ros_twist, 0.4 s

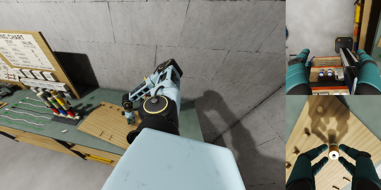R 277 -454 63, 0 0 -100, -56 83 0, 27, tips 19 -21 131, 19 21 130, -19 21 131, -19 -21 130. L 292 259 446, 0 0 -100, 0 -100 0, 112, tips 19 66 131, 19 -66 131, -19 -66 131, -19 66 131. Base. Head -74 43. Camera 74 -81 716, 20 -71 -68, -96 -27 0

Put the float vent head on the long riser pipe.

right_twist: {linear: {x: -0.002, y: 0.001, z: -0.065}, angular: {x: 0.00, y: 0.00, z: 0.00}}
right_gripper: {position: 0.028}
right_thumb: {thumb_x: 0.000, thumb_y: -0.011, thumb_z: 0.002}
right_index: {index_x: 0.000, index_y: 0.019, index_z: 0.005}
right_middle: {middle_x: 0.000, middle_y: 0.018, middle_z: 0.005}
right_ring: {ring_x: 0.000, ring_y: -0.018, ring_z: 0.005}
left_twist: {linear: {x: 0.000, y: 0.000, z: 0.000}, angular: {x: 0.00, y: 0.00, z: 0.00}}
left_gripper: {position: 0.112}
left_thumb: {thumb_x: 0.000, thumb_y: 0.000, thumb_z: 0.000}
left_index: {index_x: 0.000, index_y: 0.000, index_z: 0.000}
left_middle: {middle_x: 0.000, middle_y: 0.000, middle_z: 0.000}
left_ring: {ring_x: 0.000, ring_y: 0.000, ring_z: 0.000}
cmd_vel: {linear: {x: 0.000, y: 0.000}, angular: {z: 0.000}}
head: {pan: 0.00, tilt: 0.00}
